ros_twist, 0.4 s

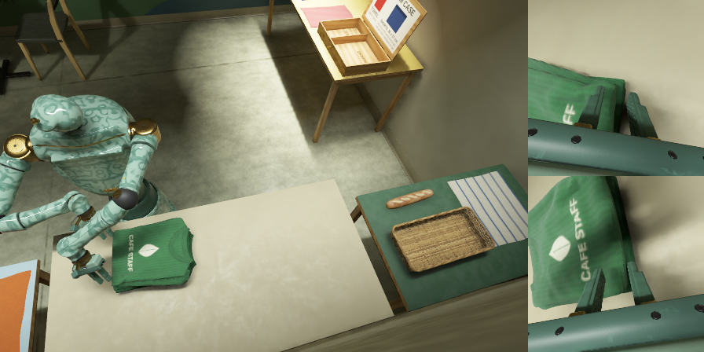R 376 -19 921, 51 34 -79, -2 -91 -41, 32. L 575 -27 921, 51 34 -79, -3 -91 -41, 32. Base. Camera 978 467 2293, -48 18 -86, 23 97 8

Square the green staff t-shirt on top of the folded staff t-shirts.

right_twist: {linear: {x: 0.002, y: 0.011, z: 0.071}, angular: {x: -0.16, y: 0.01, z: 0.00}}
right_gripper: {position: 0.032}
left_twist: {linear: {x: 0.000, y: 0.013, z: 0.070}, angular: {x: -0.17, y: 0.01, z: 0.00}}
left_gripper: {position: 0.032}
cmd_vel: {linear: {x: 0.000, y: 0.000}, angular: {z: 0.000}}
